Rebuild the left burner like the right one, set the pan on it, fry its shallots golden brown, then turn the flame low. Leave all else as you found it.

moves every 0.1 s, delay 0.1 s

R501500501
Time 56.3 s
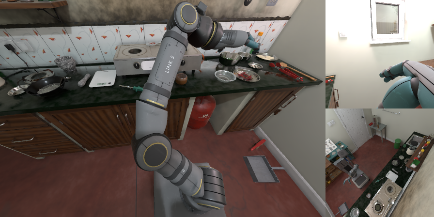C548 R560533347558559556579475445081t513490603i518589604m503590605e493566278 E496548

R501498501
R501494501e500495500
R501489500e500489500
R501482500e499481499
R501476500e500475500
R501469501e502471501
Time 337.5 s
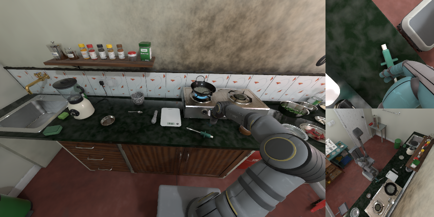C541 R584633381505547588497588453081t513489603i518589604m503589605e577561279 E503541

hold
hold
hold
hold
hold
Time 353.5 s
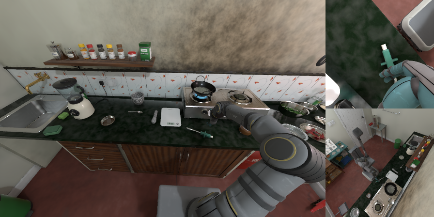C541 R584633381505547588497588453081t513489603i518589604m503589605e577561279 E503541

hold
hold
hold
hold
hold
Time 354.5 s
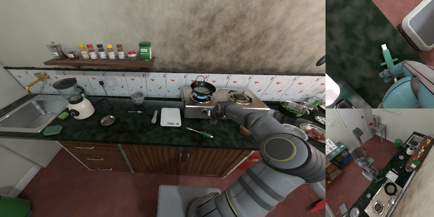C541 R584633381505547588497588453081t513489603i518589604m503589605e577561279 E503541

hold
hold
hold
hold
hold
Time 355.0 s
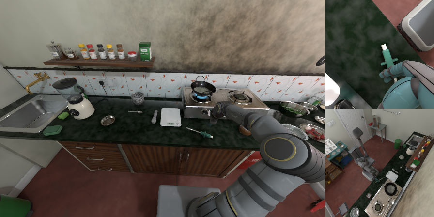C541 R584633381505547588497588453081t513489603i518589604m503589605e577561279 E503541

hold
hold
hold
hold
hold
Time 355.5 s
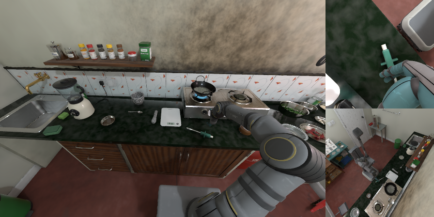C541 R584633381505547588497588453081t513489603i518589604m503589605e577561279 E503541

hold
hold
hold
hold
hold
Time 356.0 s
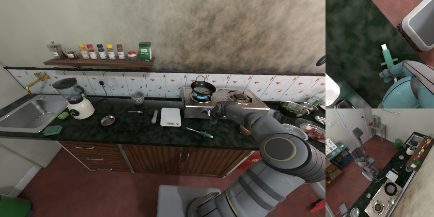C541 R584633381505547588497588453081t513489603i518589604m503589605e577561279 E503541

hold
hold
hold
hold
hold
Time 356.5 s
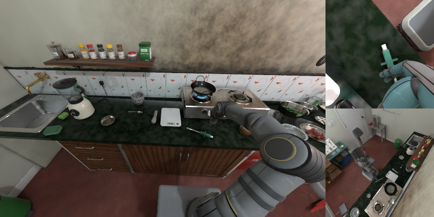C541 R584633381505547588497588453081t513489603i518589604m503589605e577561279 E503541

hold
hold
hold
hold
hold
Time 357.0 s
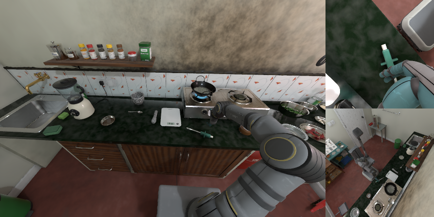C541 R584633381505547588497588453081t513489603i518589604m503589605e577561279 E503541

hold
hold
hold
hold
hold
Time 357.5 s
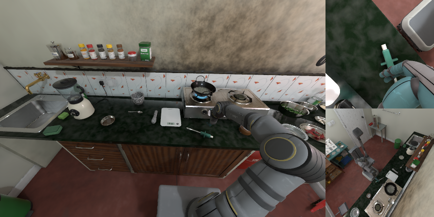C541 R584633381505547588497588453081t513489603i518589604m503589605e577561279 E503541

hold
hold
hold
hold
hold
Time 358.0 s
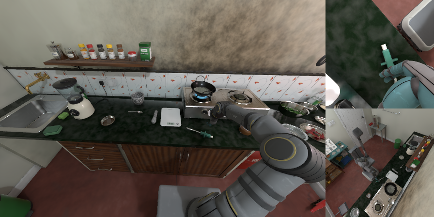C541 R584633381505547588497588453081t513489603i518589604m503589605e577561279 E503541

hold
hold
hold
hold
hold
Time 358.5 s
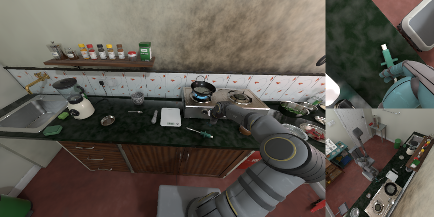C541 R584633381505547588497588453081t513489603i518589604m503589605e577561279 E503541

hold
hold
hold
hold
hold
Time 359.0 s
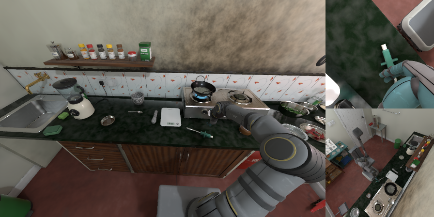C541 R584633381505547588497588453081t513489603i518589604m503589605e577561279 E503541

hold
hold
hold
hold
hold
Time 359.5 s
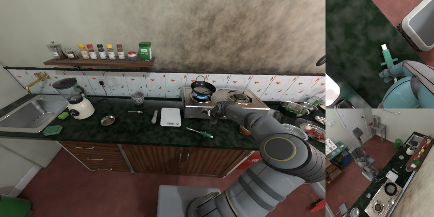C541 R584633381505547588497588453081t513489603i518589604m503589605e577561279 E503541

hold
hold
hold
hold
hold
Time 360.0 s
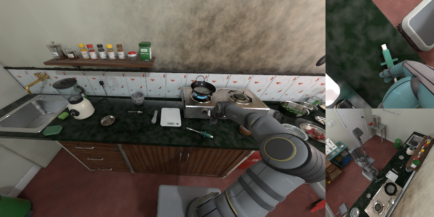C541 R584633381505547588497588453081t513489603i518589604m503589605e577561279 E503541

hold
hold
hold
hold
hold
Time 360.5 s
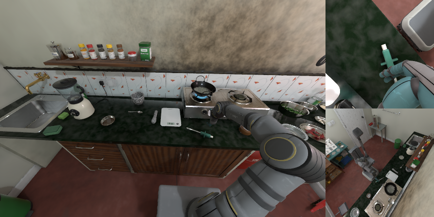C541 R584633381505547588497588453081t513489603i518589604m503589605e577561279 E503541

hold
hold
hold
hold
hold
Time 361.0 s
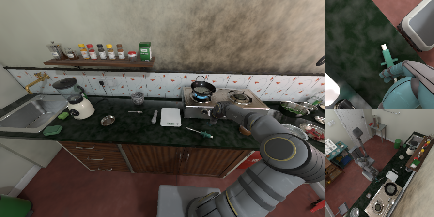C541 R584633381505547588497588453081t513489603i518589604m503589605e577561279 E503541

hold
hold
hold
hold
hold
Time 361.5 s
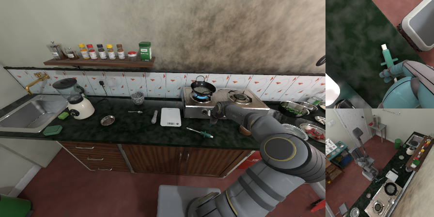C541 R584633381505547588497588453081t513489603i518589604m503589605e577561279 E503541

hold
hold
hold
hold
hold
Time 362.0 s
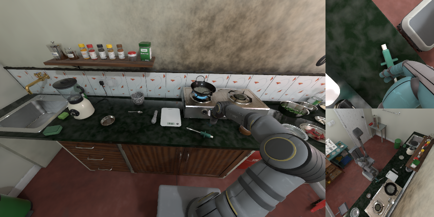C541 R584633381505547588497588453081t513489603i518589604m503589605e577561279 E503541

hold
hold
hold
hold
hold
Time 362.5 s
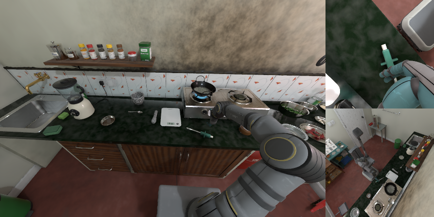C541 R584633381505547588497588453081t513489603i518589604m503589605e577561279 E503541

hold
hold
hold
hold
hold
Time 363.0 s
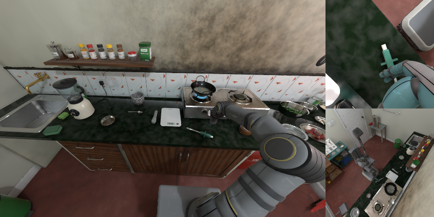C541 R584633381505547588497588453081t513489603i518589604m503589605e577561279 E503541

hold
hold
hold
hold
hold
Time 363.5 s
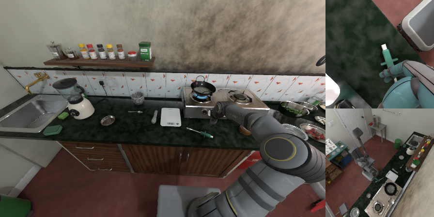C541 R584633381505547588497588453081t513489603i518589604m503589605e577561279 E503541

hold
hold
hold
hold
hold
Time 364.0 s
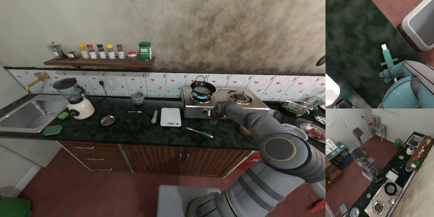C541 R584633381505547588497588453081t513489603i518589604m503589605e577561279 E503541

hold
hold
hold
hold
hold
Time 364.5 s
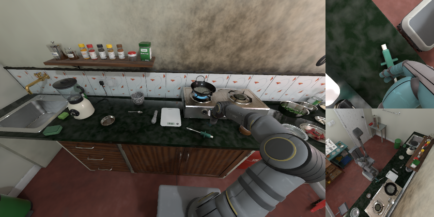C541 R584633381505547588497588453081t513489603i518589604m503589605e577561279 E503541

hold
hold
hold
hold
hold
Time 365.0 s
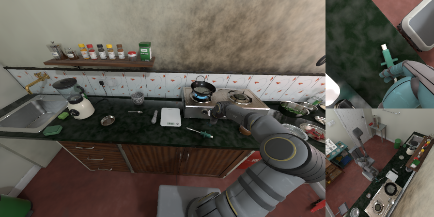C541 R584633381505547588497588453081t513489603i518589604m503589605e577561279 E503541

hold
hold
hold
hold
hold
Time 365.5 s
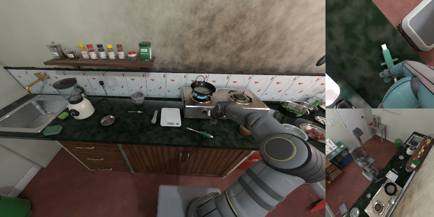C541 R584633381505547588497588453081t513489603i518589604m503589605e577561279 E503541

hold
hold
hold
hold
hold
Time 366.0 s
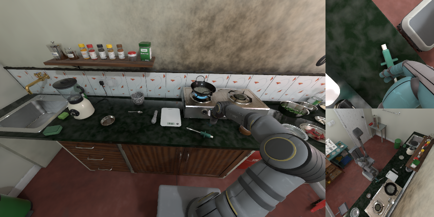C541 R584633381505547588497588453081t513489603i518589604m503589605e577561279 E503541

hold
hold
hold
hold
hold
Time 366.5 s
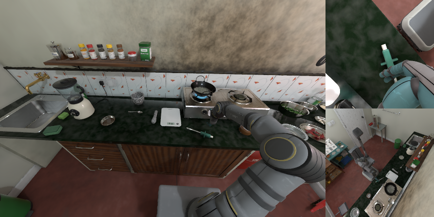C541 R584633381505547588497588453081t513489603i518589604m503589605e577561279 E503541

hold
hold
hold
hold
hold
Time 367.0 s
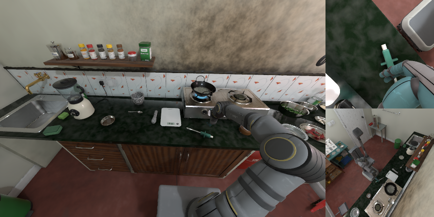C541 R584633381505547588497588453081t513489603i518589604m503589605e577561279 E503541

hold
hold
hold
hold
hold
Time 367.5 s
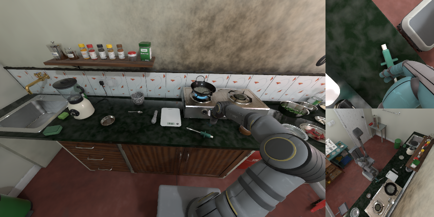C541 R584633381505547588497588453081t513489603i518589604m503589605e577561279 E503541

hold
hold
hold
hold
hold
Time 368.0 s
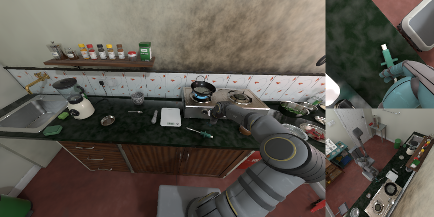C541 R584633381505547588497588453081t513489603i518589604m503589605e577561279 E503541

hold
hold
hold
hold
hold
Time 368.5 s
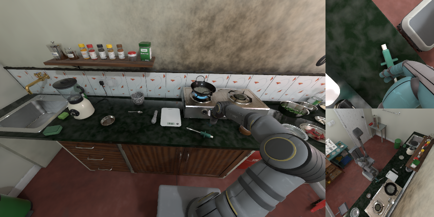C541 R584633381505547588497588453081t513489603i518589604m503589605e577561279 E503541

hold
hold
hold
hold
hold
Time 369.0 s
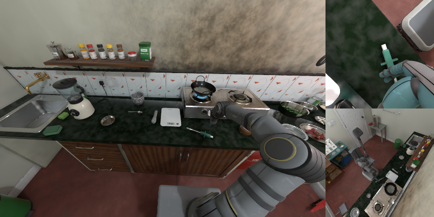C541 R584633381505547588497588453081t513489603i518589604m503589605e577561279 E503541

hold
hold
hold
hold
hold
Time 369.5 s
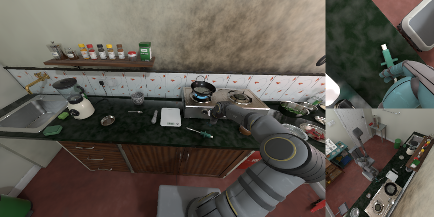C541 R584633381505547588497588453081t513489603i518589604m503589605e577561279 E503541

hold
hold
hold
hold
hold
